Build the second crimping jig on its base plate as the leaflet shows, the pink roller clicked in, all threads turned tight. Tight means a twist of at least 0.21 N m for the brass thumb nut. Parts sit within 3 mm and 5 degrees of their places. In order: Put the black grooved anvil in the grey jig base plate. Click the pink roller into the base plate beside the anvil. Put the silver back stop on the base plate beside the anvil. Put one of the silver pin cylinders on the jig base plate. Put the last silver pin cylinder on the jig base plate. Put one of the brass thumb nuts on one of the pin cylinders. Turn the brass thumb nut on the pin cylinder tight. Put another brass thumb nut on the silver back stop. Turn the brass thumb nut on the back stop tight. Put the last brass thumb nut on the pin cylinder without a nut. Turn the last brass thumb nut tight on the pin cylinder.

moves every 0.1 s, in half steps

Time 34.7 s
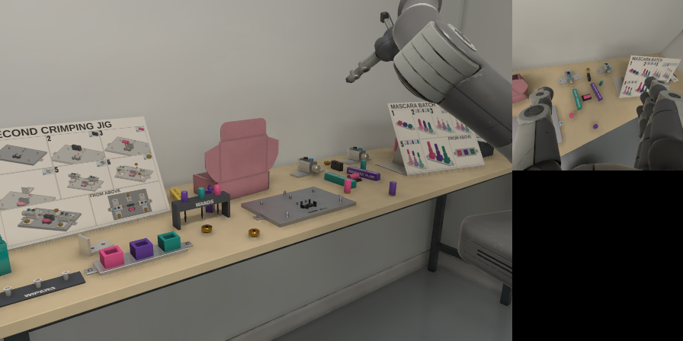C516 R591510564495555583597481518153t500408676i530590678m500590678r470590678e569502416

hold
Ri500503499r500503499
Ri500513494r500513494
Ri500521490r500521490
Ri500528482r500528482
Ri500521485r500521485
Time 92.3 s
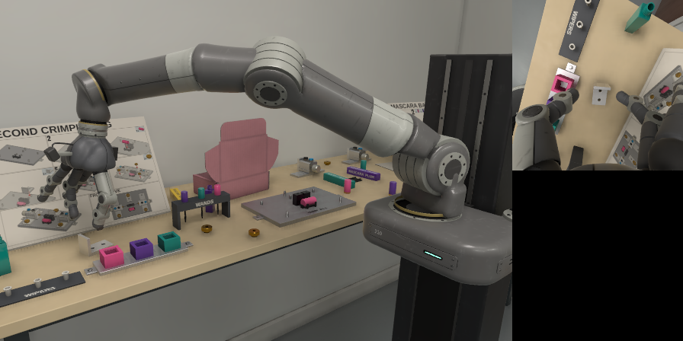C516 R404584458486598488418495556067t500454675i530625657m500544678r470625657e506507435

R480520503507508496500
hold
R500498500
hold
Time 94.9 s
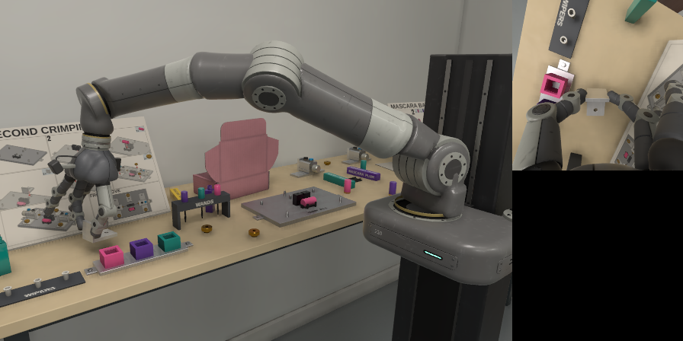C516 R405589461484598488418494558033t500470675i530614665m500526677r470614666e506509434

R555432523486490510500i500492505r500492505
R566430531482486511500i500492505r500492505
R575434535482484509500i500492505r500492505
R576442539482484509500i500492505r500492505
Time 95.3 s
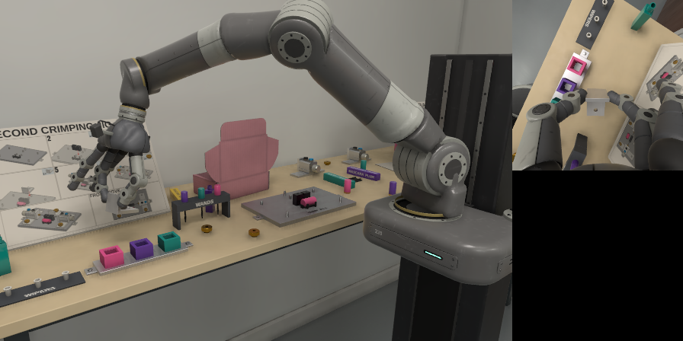C516 R419575467478594474413494550033t500470675i530605671m500526677r470605671e518490439

R579450542483484506500i500492505r500492504
R582454545485482506500e546450544
R581462550486482503500e540460544
R582468554490482501500r500496502e534466545
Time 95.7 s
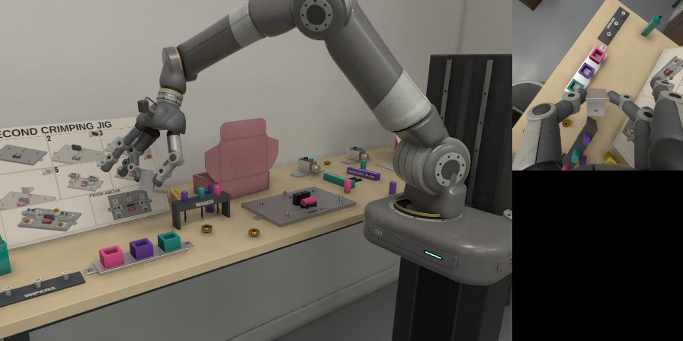C516 R435566476477589462409493540033t500470675i530599675m500526677r470598675e529477448

R581474558492480500500e532474544
R581480560494478500500
R582488562498478499500
R580492564500476498500
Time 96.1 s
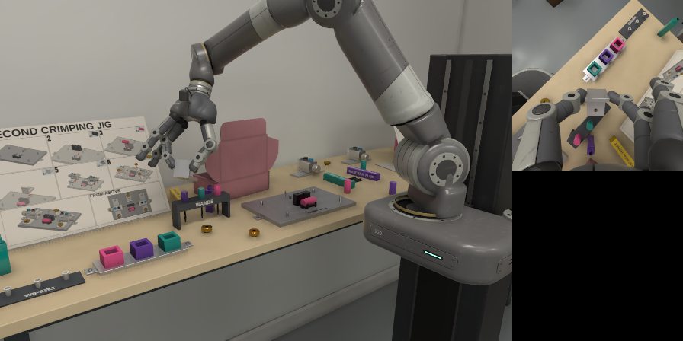C516 R455562490483587454403493523033t500470675i530598675m500526677r470595677e537472458

R580498564501474498500
R580502564501474498500
R580504564501474496500
R580506564503472497500
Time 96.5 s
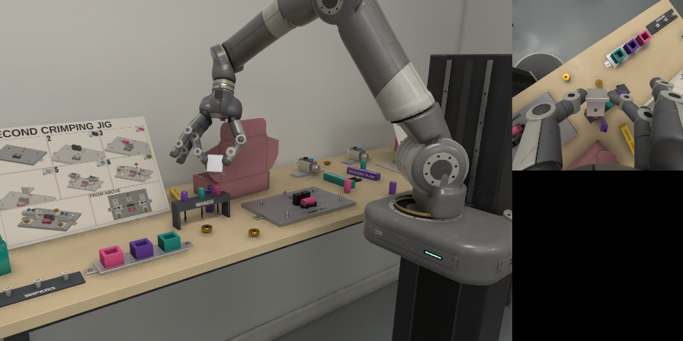C516 R474562504493588453400493503033t500470675i530598676m500526677r470595677e541470466

R578510565505470497500
R578514565508470498500e501502522
R578518563508470498500
R580520562510470498500
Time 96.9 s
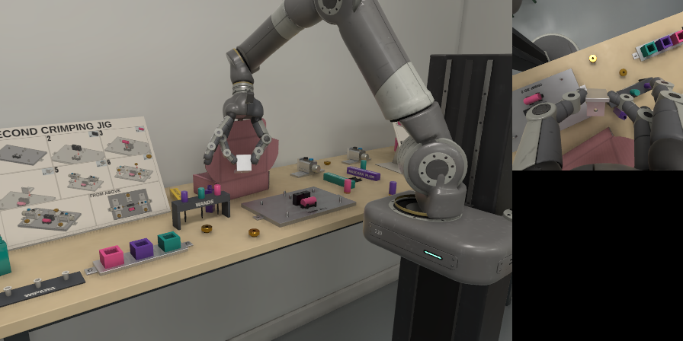C516 R491566517503590457402494480033t500470675i530598676m500526677r470595677e543469471

R577522561513472501500
R577524561513472503500
R579528559516472504500
R576534557518474506500
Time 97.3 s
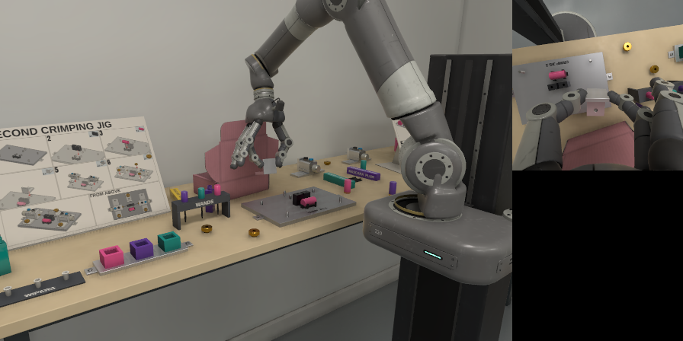C516 R509572531508594468409494459033t500470675i530598676m500526677r470595677e547467474

R573538554518476508500
R571542552520478507500
R561548545518482508500
R550550535515486509500
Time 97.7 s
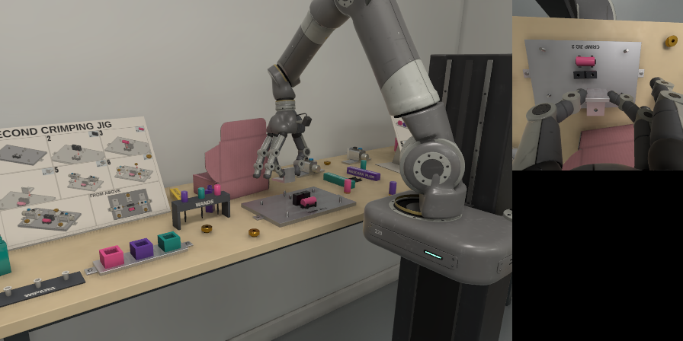C516 R523582542505598481417494445033t500470675i530598676m500526677r470595677e553465476

R533550523512490505500
R518546514509494502500
R508528506504498501500
hold
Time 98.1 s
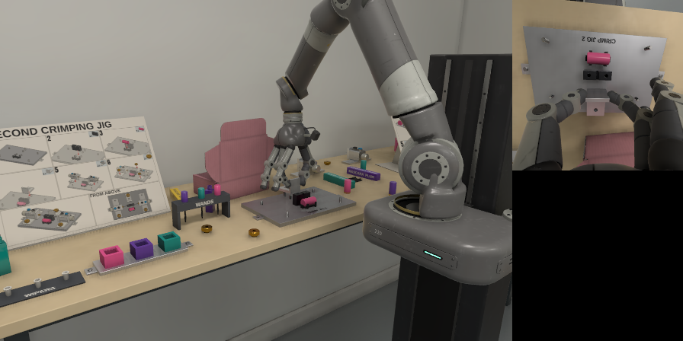C516 R527590545504599486419495442033t500470675i530598676m500526677r470595677e552466478

hold
hold
hold
hold
R500500500502500501500
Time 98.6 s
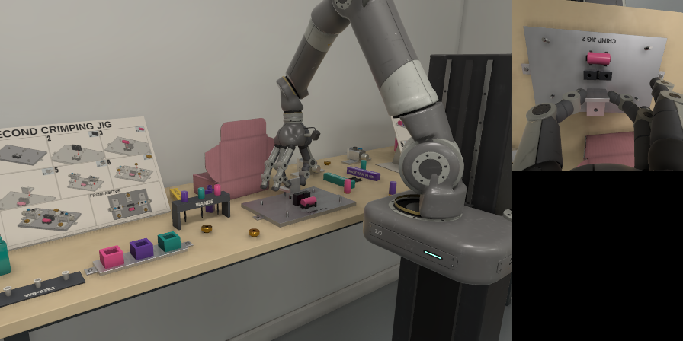C516 R527590545504599486419495442033t500470675i530598676m500526677r470595677e552466478

R500500498507500504500
R499500496510500506500
R501502496
R500506498502500501500
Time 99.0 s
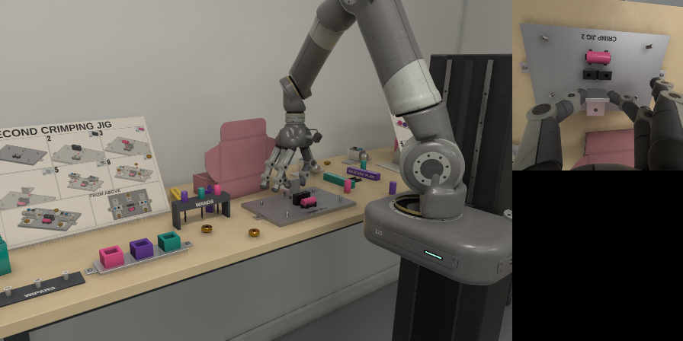C516 R527590544501600491419496441033t500470675i530598676m500526677r470595677e555464476

R500510500e489504499
R500510500
R500510500
R500510500
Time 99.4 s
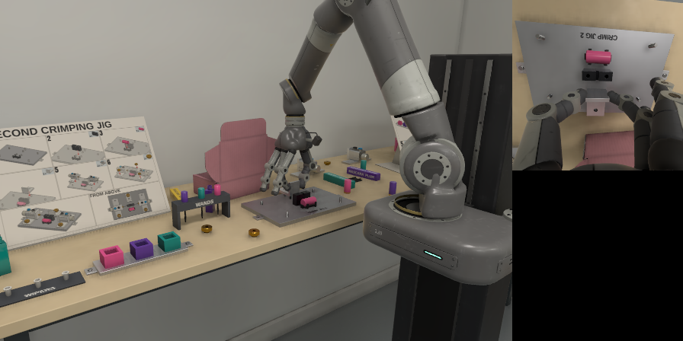C516 R527593544501600491419496441033t500470675i530598676m500526677r470595677e553465476

R500510500
R500510500
R500510500
R500510500
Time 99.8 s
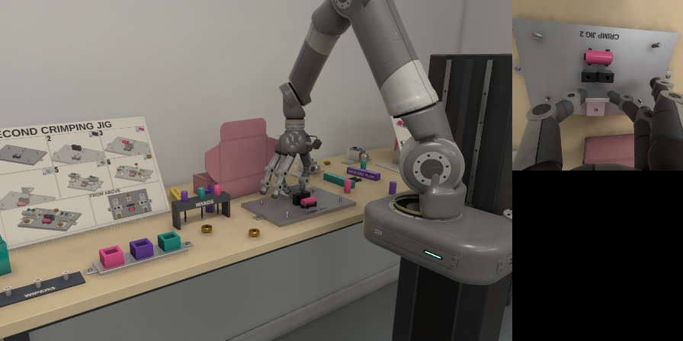C516 R527595544501600491419496441033t500470675i530598676m500526677r470595677e552466476

R500510500
R500508500
R502504500
hold
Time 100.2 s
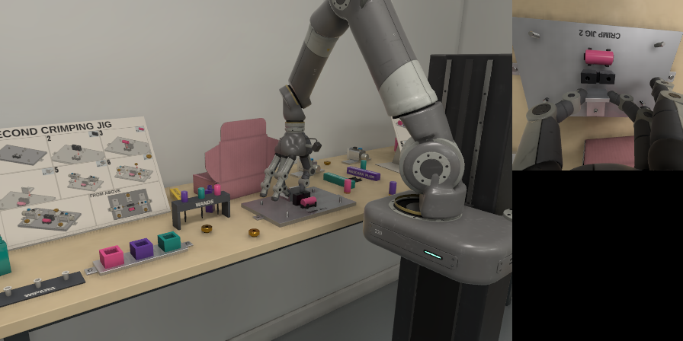C516 R527597544501600491419496441033t500470675i530598676m500526677r470595677e551466477

R500502500
hold
Rt500519494m500472490
Rt500507498m500490497
R500500498t500499500m500501500
Rt500498500m500502500
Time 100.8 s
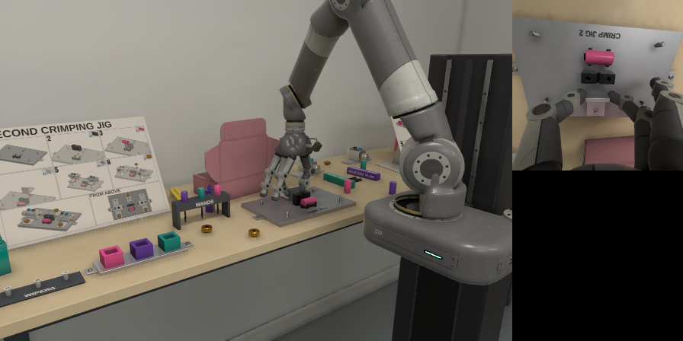C516 R527597544501600491419496441036t500469675i530598676m500528678r470595677e551466477

Rt500497500m500503500
R500500500t500496500m500503500
Rt500487500i500513492m500513500r500515492
Rt500484500i500519487m500515500r500522487
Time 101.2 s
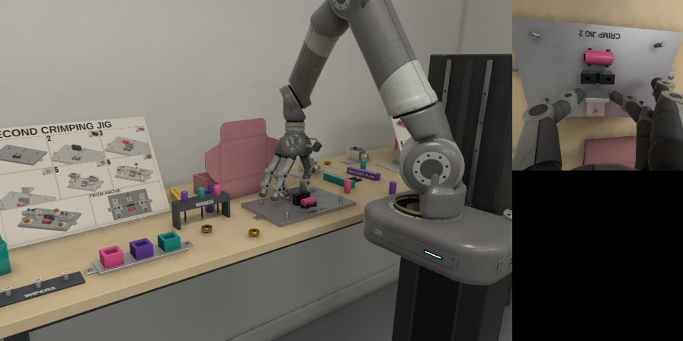C516 R527597544501600491419496441051t500462676i530603673m500535678r470601674e551466477

Rt500488500i500520487r500522486
Ri500515489m500507500r500515489
Ri500510492r500511492
R500492500498500499500t500498500m500502500r500507494
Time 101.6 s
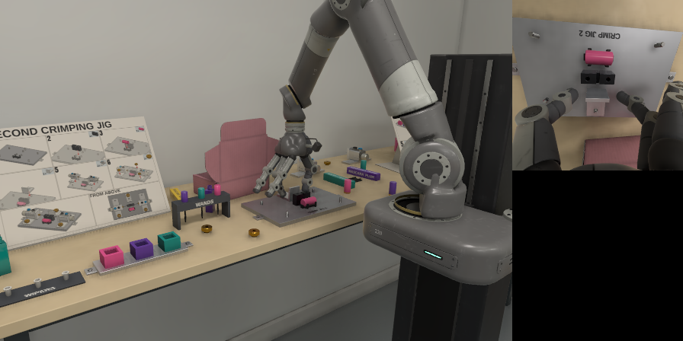C516 R527597544501600491419496441069t500453676i530620661m500545678r470620661e551466477

R503458503493500496500i500505496r500505496
R507424504487500489500
R512424505477498483500
R511438503472498480500
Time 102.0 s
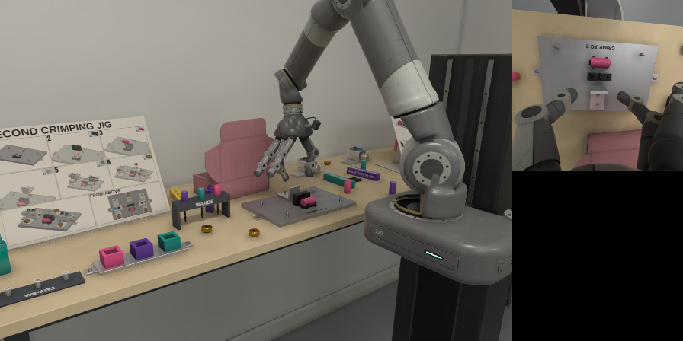C516 R529582545510597479419496441071t500452676i530624657m500546678r470625657e552466478

R508446500470498479500
R508440492469498477500
R508428483469498477500
R509416477467498477500
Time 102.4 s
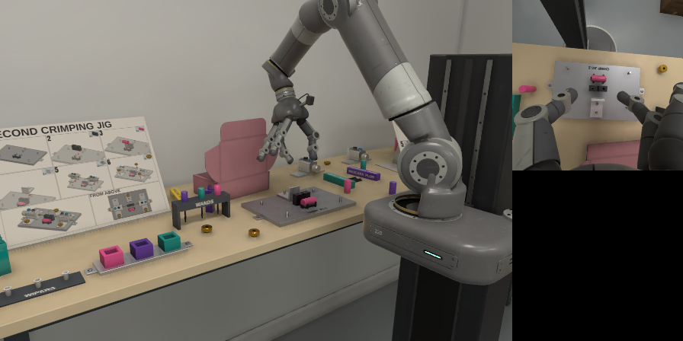C516 R531567542525588459420496441071t500452676i530625657m500546678r470625657e547470484

R517408477470498479500
R521404476472498480500
R516404473480500485500
R508410473487500489500e536486505
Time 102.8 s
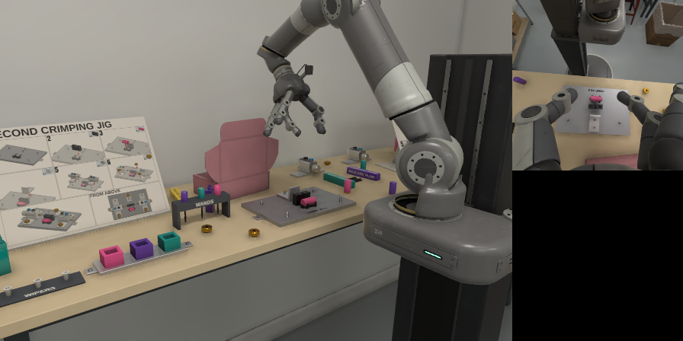C516 R535546536536577446420496440071t500452676i530625657m500546678r470625657e549470486

R503444481492500494500e531488509
R502482493
hold
hold
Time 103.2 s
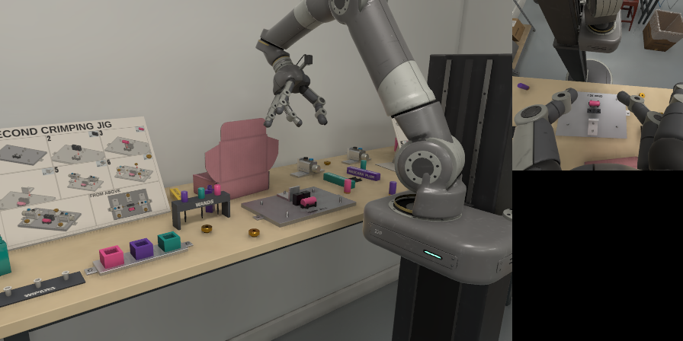C516 R535542535537575445420496441071t500452676i530625657m500546678r470625657e553468487

hold
hold
B498500500
B493500500
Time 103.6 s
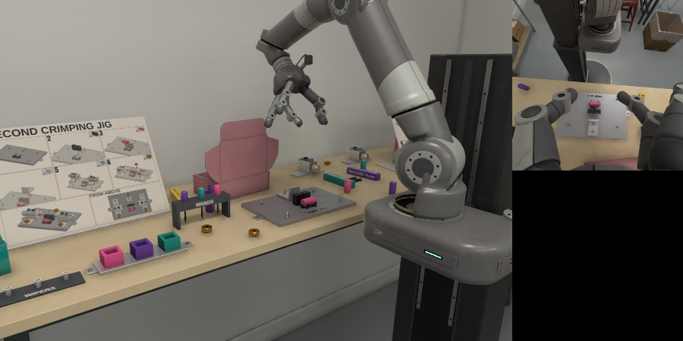C516 R535542535537574445420496441071t500452676i530625657m500546678r470625657e553468487

B486500500
B478500500
B470500500
B463500500
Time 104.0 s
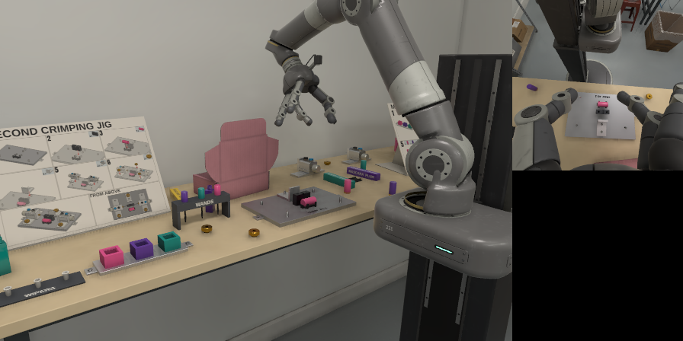C516 R544542541537574445420496440071t500452676i530625657m500546678r470625657e561468492

B457500499
B451500499
B446500500
B442500500
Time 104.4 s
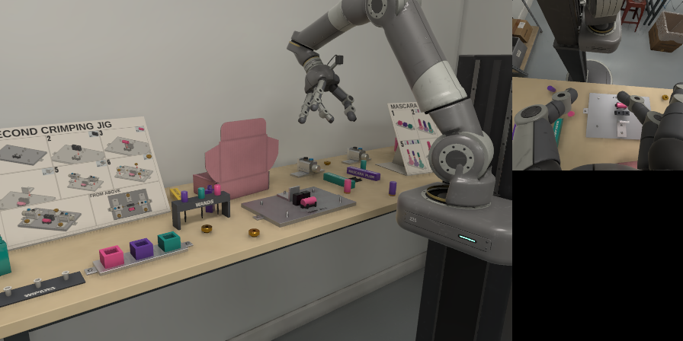C516 R563542554537574445420496441071t500452676i530625657m500546678r470625657e578468505

B438500500
B434500499
B431500499
B431500499
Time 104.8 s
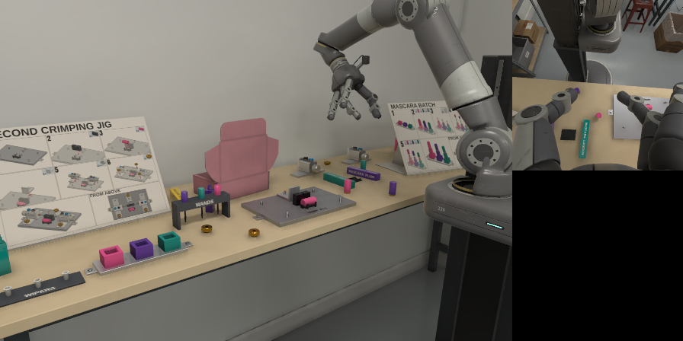C516 R587542572537574444420496441071t500452676i530625657m500546678r470625657e601468522

B430500500
B430500500
B431500500
B433500499
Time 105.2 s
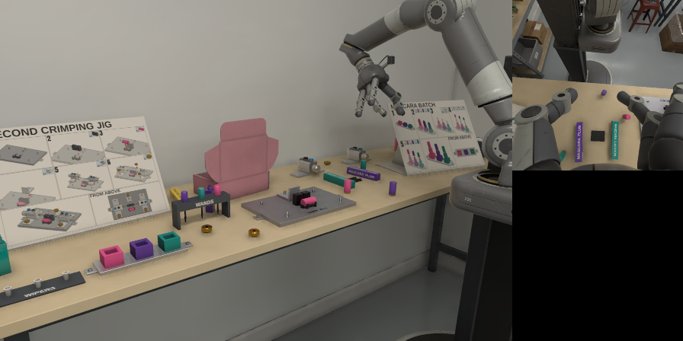C516 R609542587537574444419496441071t500452676i530625657m500546678r470625657e627468540

B436500499
B440500499
B444500500
B449500500
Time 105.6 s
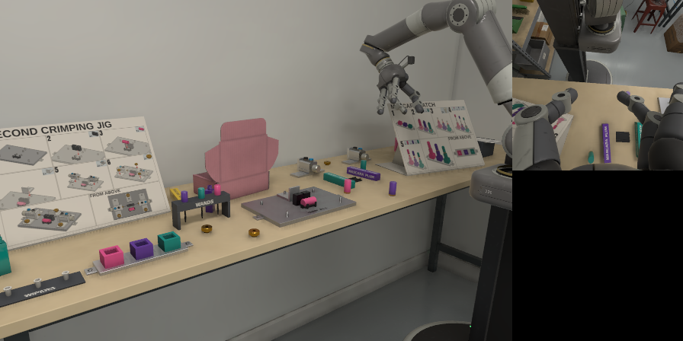C516 R632542603537574444419496441071t500452676i530625657m500546678r470625657e649468555

B455500500
B461500500
B468500500
B474500500
